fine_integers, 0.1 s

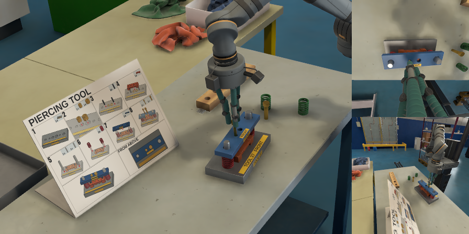R 426 352 150, -5 -8 -100, 77 -63 1, 14. Base. Camera -315 1513 1081, 53 -65 -55, -80 -59 -8
42613,35193,15045,27899,13236,-1174,1434,0,0,0

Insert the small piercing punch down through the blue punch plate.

42611,35143,15093,28137,13348,-598,666,0,-12,0
